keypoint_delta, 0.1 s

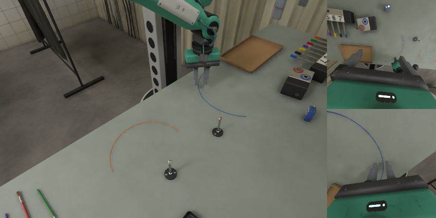R 105 488 607, 1 100 -5, -100 0 -6, 24. L 324 231 577, 0 100 0, -80 0 -59, 110. Base. Camera 1347, -5 72 70, 100 6 0

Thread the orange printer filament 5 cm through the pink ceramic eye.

R474485466497502510500501493 L500500501500499499500500499 B500500500
